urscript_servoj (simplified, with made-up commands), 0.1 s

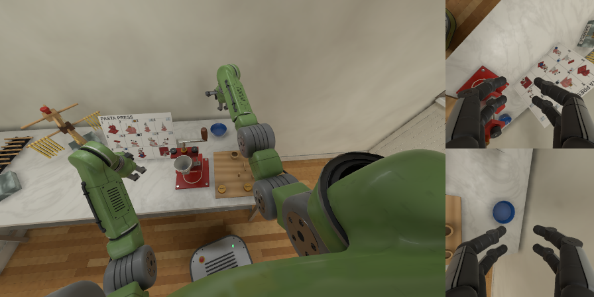R joints 5 34 54 18 27 -91 27, 773 -254 327, 50 -3 -87, 86 -7 50, 44, tips 18 -30 147, 18 31 146, -18 31 146, -18 -31 146. L joints 4 -26 71 85 134 130 -18, 522 225 299, 45 2 -89, 75 53 39, 45, tips 19 31 147, 18 -30 147, -18 -31 147, -18 30 147. Torso joints 814. Base. Camera 104 -25 852, 56 -20 -81, -34 -94 0
right: servoj([0.0843, 0.6008, 0.9471, 0.3122, 0.4792, -1.5902, 0.4631])
right: rq_move(165)
right: set_thumb([0.018, -0.030, 0.147])
right: set_index([0.018, 0.031, 0.146])
right: set_middle([-0.018, 0.031, 0.146])
right: set_ring([-0.018, -0.031, 0.146])
left: servoj([0.0674, -0.4585, 1.2468, 1.4799, 2.3330, 2.2643, -0.3148])
left: rq_move(164)
left: set_thumb([0.019, 0.031, 0.147])
left: set_index([0.018, -0.030, 0.147])
left: set_middle([-0.018, -0.031, 0.147])
left: set_ring([-0.018, 0.030, 0.147])
set_torso([0.814])
set_base([0.000, 0.000, 0.0000])

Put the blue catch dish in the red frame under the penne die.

right: servoj([0.0840, 0.6027, 0.9408, 0.3119, 0.4768, -1.5845, 0.4608])
right: rq_move(164)
right: set_thumb([0.018, -0.029, 0.146])
right: set_ring([-0.018, -0.030, 0.146])
left: servoj([0.0678, -0.4571, 1.2410, 1.4809, 2.3369, 2.2586, -0.3115])
left: rq_move(162)
left: set_thumb([0.018, 0.031, 0.147])
left: set_index([0.018, -0.031, 0.146])
